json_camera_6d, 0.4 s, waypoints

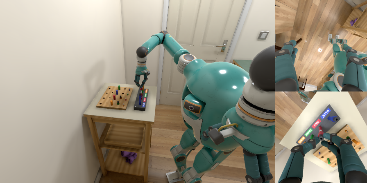R 24 -45 1016, -2 86 51, -78 30 -54, 4, tips 0 -11 145, 12 13 146, -12 7 146. L 206 163 333, 1 83 56, -26 -53 80, 126, tips 0 75 145, 12 -74 147, -12 -74 147. Base. Camera 1525, -1 -83 -55
{"right": {"position": [0.024, -0.045, 1.016], "rotation": [0.621, 0.405, -0.671, -0.783, 0.304, -0.542], "gripper": 0.004, "thumb": [0.000, -0.011, 0.145], "index": [0.012, 0.013, 0.146], "middle": [-0.012, 0.007, 0.146]}, "left": {"position": [0.206, 0.163, 0.333], "rotation": [-0.966, 0.149, -0.210, -0.257, -0.535, 0.805], "gripper": 0.126, "thumb": [0.000, 0.075, 0.145], "index": [0.012, -0.074, 0.147], "middle": [-0.012, -0.074, 0.147]}, "base": [0.000, 0.000, 0.000]}

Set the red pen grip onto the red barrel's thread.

{"right": {"position": [0.024, -0.036, 1.022], "rotation": [0.621, 0.406, -0.671, -0.784, 0.303, -0.542], "gripper": 0.001, "thumb": [0.000, -0.010, 0.145], "index": [0.012, 0.011, 0.146], "middle": [-0.012, 0.008, 0.146]}, "left": {"position": [0.206, 0.163, 0.333], "rotation": [-0.966, 0.149, -0.210, -0.257, -0.535, 0.805], "gripper": 0.126, "thumb": [0.000, 0.075, 0.145], "index": [0.012, -0.074, 0.147], "middle": [-0.012, -0.074, 0.147]}, "base": [0.000, 0.000, 0.000]}
